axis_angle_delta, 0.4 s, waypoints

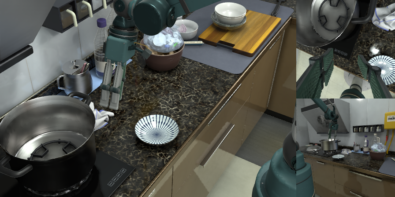R 532 -348 267, 22 22 -95, -45 -84 -29, 67. Camera 620 705 1099, -15 -77 -62, -98 20 -1

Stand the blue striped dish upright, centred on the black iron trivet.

position: -12.7 -6.1 -5.4; rotation: 0.49 -0.24 -0.84 17.3
